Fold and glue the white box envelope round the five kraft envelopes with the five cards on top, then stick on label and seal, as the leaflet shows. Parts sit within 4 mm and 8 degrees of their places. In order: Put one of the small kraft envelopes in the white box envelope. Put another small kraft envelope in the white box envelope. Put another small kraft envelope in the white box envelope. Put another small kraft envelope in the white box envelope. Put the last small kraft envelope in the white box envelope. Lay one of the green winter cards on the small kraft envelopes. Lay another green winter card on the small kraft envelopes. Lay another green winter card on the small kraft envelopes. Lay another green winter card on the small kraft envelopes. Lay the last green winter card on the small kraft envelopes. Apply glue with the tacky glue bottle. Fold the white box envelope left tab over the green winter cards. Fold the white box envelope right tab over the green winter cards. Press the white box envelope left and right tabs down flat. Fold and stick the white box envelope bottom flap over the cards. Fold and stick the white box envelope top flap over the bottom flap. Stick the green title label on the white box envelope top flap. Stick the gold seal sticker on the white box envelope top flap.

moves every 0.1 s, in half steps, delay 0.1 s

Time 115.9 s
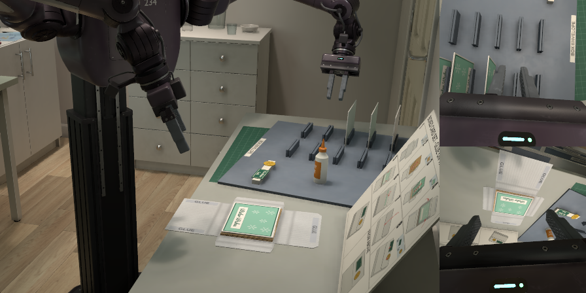C521 R484603526539592504489500599110e385517514 L587616654479583448407500537024e531535709

hold
hold
L511502498e518494484
L528506495e531494474
L543510493e542502463
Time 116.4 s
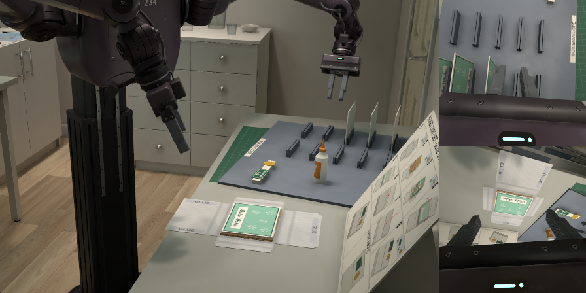C521 R484603526539592504489500599110e385517514 L588616653479583447407500537024e532534708

L548512490e545510461
L536520491e538514465
L523522495e526514475
L510524499e516508482
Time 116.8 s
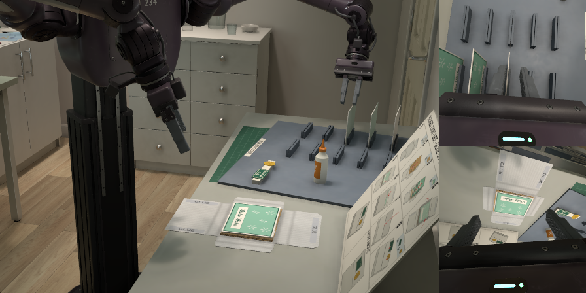C521 R484603525539592504489500599110e385517514 L598620651479582448407500537024e540536701

L500524500e510504485
L496514501
hold
hold
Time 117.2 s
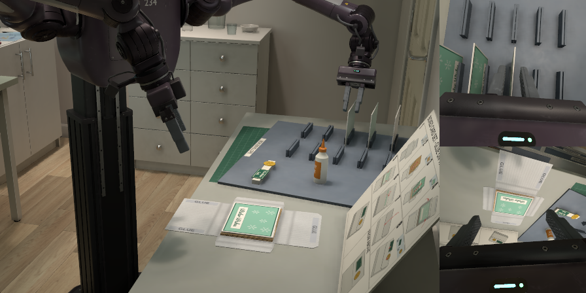C521 R484603526539592504489500599110e385517514 L600625651479582448407500537024e542536699

L497498500500500500476
hold
hold
hold
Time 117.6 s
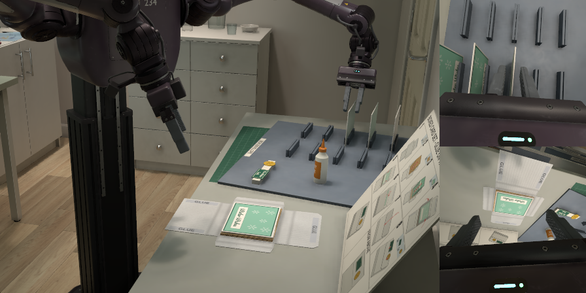C521 R484603526539592504489500599110e385517514 L600625651479582447407500537023e542536699

hold
hold
L497494500
L497476500
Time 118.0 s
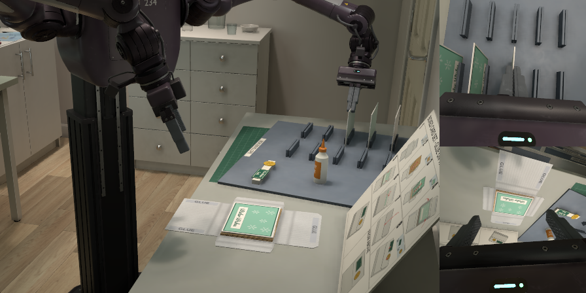C521 R484603526539592504489500599110e385517514 L600625651479582448407500537001e542536699

L494458497
L485452481501500501500
L472458461501498504500
L457472436501496507500
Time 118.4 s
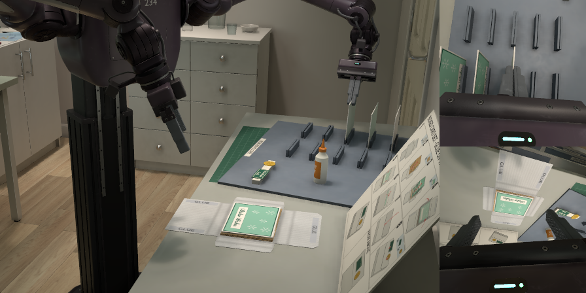C521 R484603526539592504489500599110e385517514 L599618650478583448407499537001e541534699

L446484416501496510500
L441490407501496513500
L441492407501496513500
L440492409502496511500
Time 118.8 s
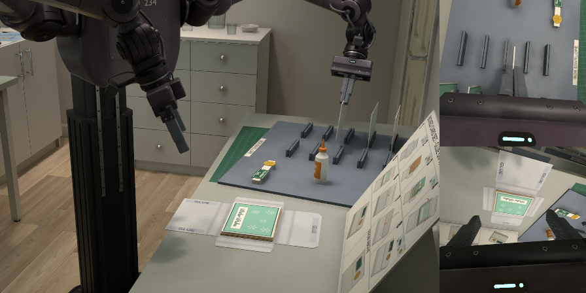C521 R484603525539592504489500599110e385517514 L588614633474582448407492535001e540534701

L440490409502496511500
L438490407501498513500
L440490409501498513500
L441492407502496511500
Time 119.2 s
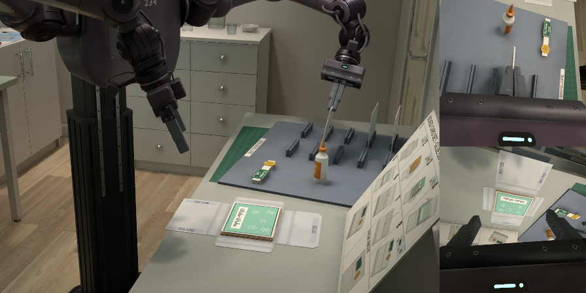C521 R484603526539592504489500599110e385517514 L576613612467580449407482532001e543539698

L441496407502496511500
L440498409502496511500
L440500409502496511500
L441504410502496511500
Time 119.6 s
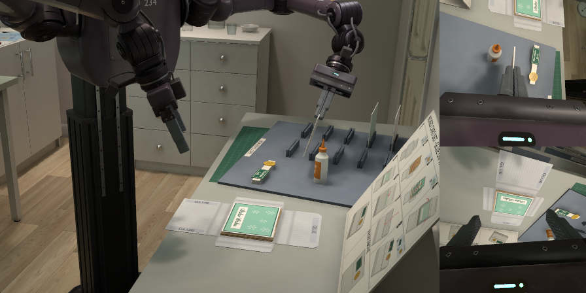C521 R484603525539592504489500599110e385517514 L564612592462578450408473529001e550549690

L441508410502498511500
L441512410504498510500
L441514410504496510500e520548419
L441516410504496510500
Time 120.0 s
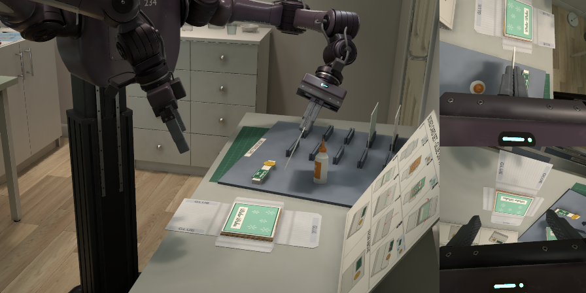C521 R484603525539592504489500599110e385517514 L551614571456575451410464526001e556562675

L442516412504496510500
L442518412504496513500
L442518412504498513500
L442518412504498510500
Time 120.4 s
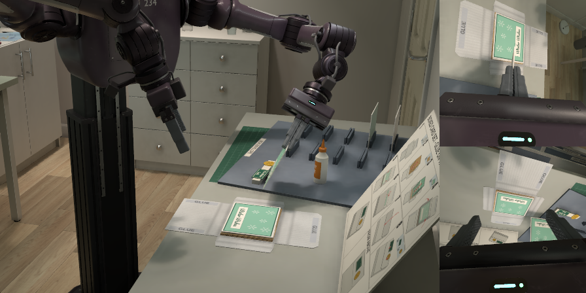C521 R484603525539592504489500599110e385517514 L539618551451573452413456522001e558571657

L442518412504496510500
L444518413504496510500
L446516419503496509500
L456514435504498507500
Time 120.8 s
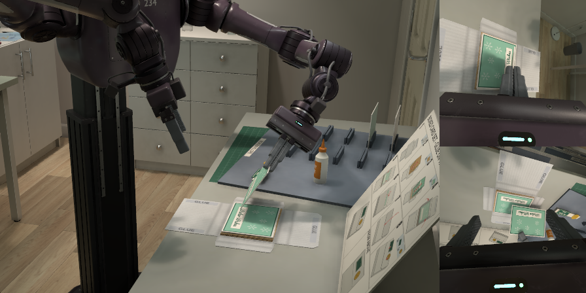C521 R484603525539592504489500599110e385517514 L527623531445570454417448519001e555577637

L471508454503498506500
L484504477
hold
hold
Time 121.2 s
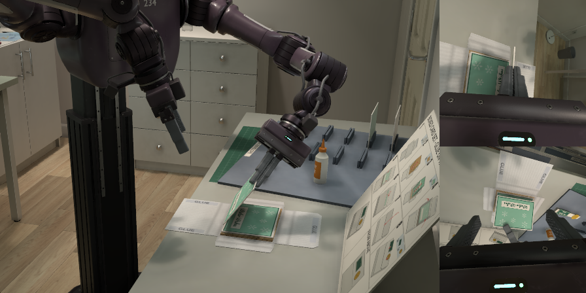C521 R483603525539592504489500599110e385517514 L520625520443568455419443517001e551578626

hold
hold
hold
L500498503
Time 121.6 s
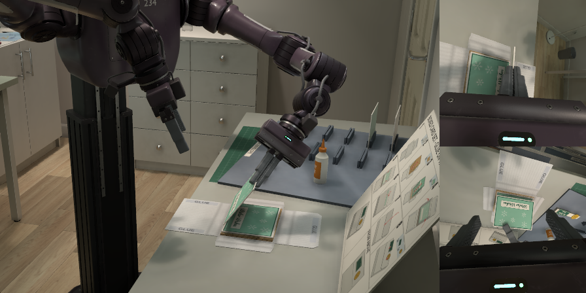C521 R483603525539592504489500599110e385517514 L520625520443568454419444517001e551578626

hold
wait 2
L499504501
L499512501
L499514501
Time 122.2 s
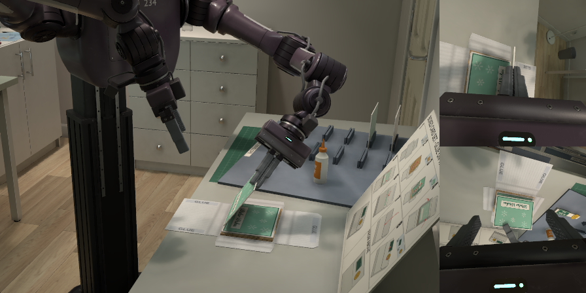C521 R483603525539592504489500599110e385517514 L520626520443568454419444517001e551578626

L499514501500500500523
hold
hold
hold
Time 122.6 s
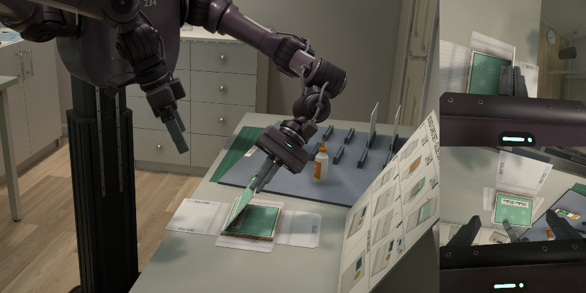C521 R483603525539592504489500599110e385517514 L520628520443568455419444517008e551579626

hold
hold
L501500501
L513510499
L524518497
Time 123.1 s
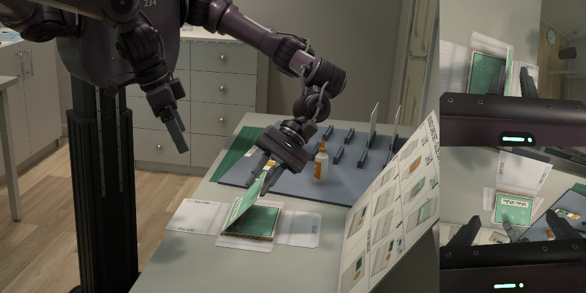C521 R483603525539592504489500599110e385517514 L521628520443568455419444517024e551579626

L530526494
L530530494
L527534497
L521534497
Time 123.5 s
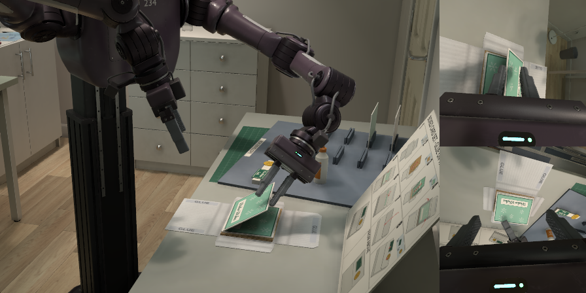C521 R483603525539592504489500599110e385517514 L527634519443568455419443517024e550578623

L514532501
L507528502
L504526502
L501524501
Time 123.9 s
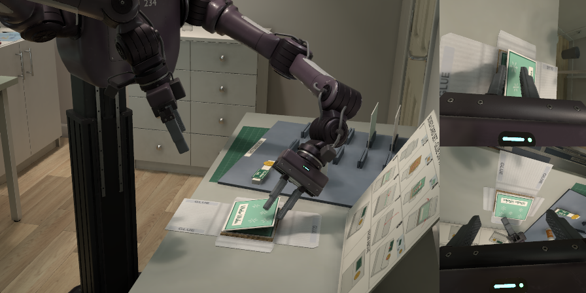C521 R483603525539592504489500599110e385517514 L530641518443568455419443517024e548579620

L497514503
L494502503
hold
hold
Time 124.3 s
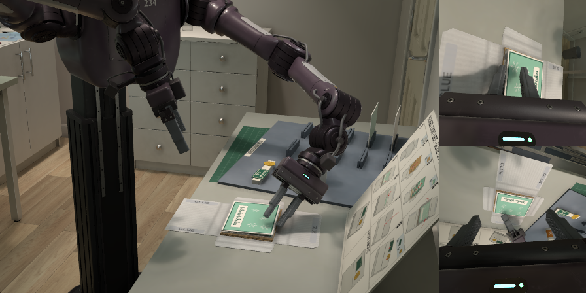C521 R483603525539592504489500599110e385517514 L530645518443568455419443517024e547580619

L504498502
L511494500
L513488499
L508484500
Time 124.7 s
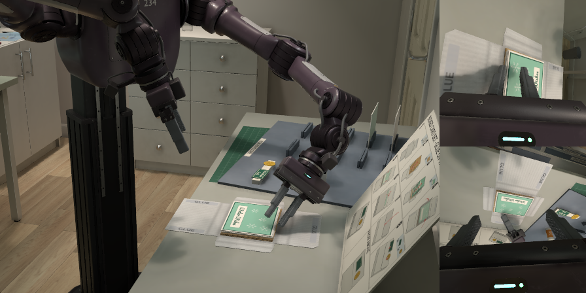C521 R483603525539592504489500599110e385517514 L532645517443568454419444517024e547579618

L504486502
hold
hold
hold
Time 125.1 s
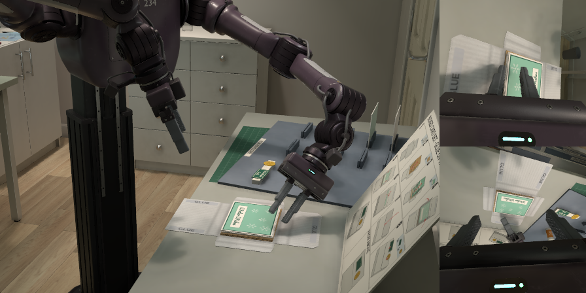C521 R483603525539592504489500599110e385517514 L533642517443568455419444517024e548578618

R504498502 L497478503
R508498503500498500500 L495456510
R511498503500496500500 L492446538499498496500
R510498502 L486446570499498493500
